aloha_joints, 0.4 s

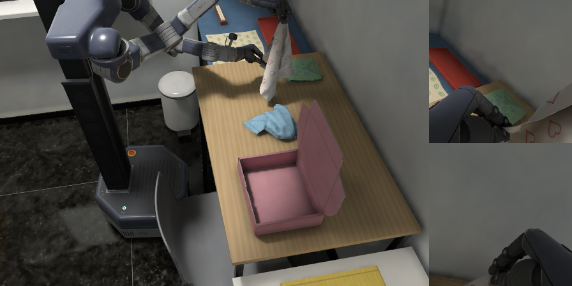R joints -55 79 39 70 -76 -64 17, 663 -12 1238, 51 -16 -84, 81 -25 53, 0, tips 14 41 125, 24 49 125, 6 51 125, -10 43 56, -22 42 51. L joints 7 33 -53 90 -34 -77 136, 623 49 999, 81 -36 -45, -41 -91 0, 0, tips 14 -42 125, 24 -47 125, 7 -49 126, -10 -42 56, -22 -42 51. Torso joints 602. Base. Camera 390 -1181 1996, 1 63 -78, 100 -3 -1
[0.115, 0.580, -0.917, 1.569, -0.598, -1.341, 2.370, 0.00, 0.014, -0.042, 0.125, 0.024, -0.047, 0.125, 0.007, -0.049, 0.126, -0.010, -0.042, 0.056, -0.022, -0.042, 0.051, -0.957, 1.375, 0.678, 1.226, -1.324, -1.121, 0.305, 0.00, 0.014, 0.041, 0.125, 0.024, 0.049, 0.125, 0.006, 0.051, 0.125, -0.010, 0.043, 0.056, -0.022, 0.042, 0.051, 0.602, 0.000, 0.000, 0.000]

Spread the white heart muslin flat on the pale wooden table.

[0.198, 0.556, -0.944, 1.654, -0.581, -1.329, 2.199, 0.00, 0.021, -0.088, 0.099, 0.016, -0.027, 0.113, 0.003, -0.027, 0.111, -0.011, -0.043, 0.055, -0.021, -0.042, 0.051, -0.972, 1.360, 0.700, 1.307, -1.256, -1.113, 0.199, 0.00, 0.021, 0.086, 0.098, 0.017, 0.029, 0.114, 0.004, 0.031, 0.112, -0.011, 0.042, 0.056, -0.021, 0.042, 0.051, 0.602, 0.000, 0.000, 0.000]
